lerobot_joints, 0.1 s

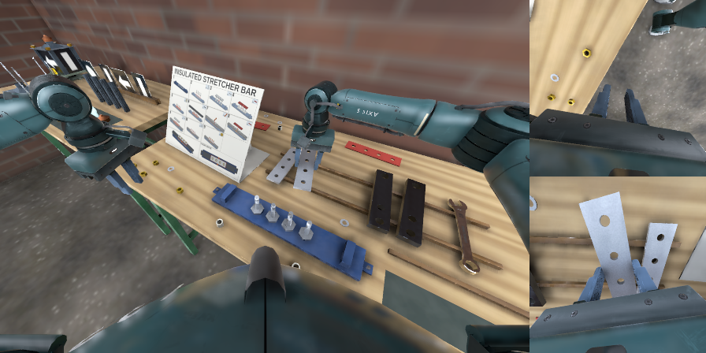R joints 90 28 -93 80 -90 87 68, 532 -133 76, 0 -1 -100, 27 96 -1, 50. L joints 83 71 -75 114 91 -99 -59, 400 330 127, 0 0 -100, -98 21 0, 26. Torso joints 374. Base. Head 0 46. Camera 110 0 453, 70 0 -72, 0 -100 0
{"right_j1.pos": 90.2, "right_j2.pos": 27.9, "right_j3.pos": -93.1, "right_j4.pos": 80.3, "right_j5.pos": -89.6, "right_j6.pos": 87.4, "right_j7.pos": 67.9, "right_grip.pos": 45, "left_j1.pos": 82.6, "left_j2.pos": 71.2, "left_j3.pos": -74.5, "left_j4.pos": 114.3, "left_j5.pos": 91.1, "left_j6.pos": -98.6, "left_j7.pos": -59.3, "left_grip.pos": 24, "t1.pos": 373.8, "forward.pos": 0.0, "left.pos": 0.0, "turn_left.pos": 0.0, "pan.pos": 0.1, "tilt.pos": 45.9}

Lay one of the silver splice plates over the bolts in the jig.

{"right_j1.pos": 90.5, "right_j2.pos": 29.0, "right_j3.pos": -92.5, "right_j4.pos": 84.9, "right_j5.pos": -89.4, "right_j6.pos": 87.6, "right_j7.pos": 62.8, "right_grip.pos": 36, "left_j1.pos": 82.6, "left_j2.pos": 71.3, "left_j3.pos": -74.6, "left_j4.pos": 114.4, "left_j5.pos": 91.1, "left_j6.pos": -98.5, "left_j7.pos": -59.3, "left_grip.pos": 24, "t1.pos": 374.0, "forward.pos": 0.1, "left.pos": 0.3, "turn_left.pos": 0.0, "pan.pos": 0.2, "tilt.pos": 45.9}
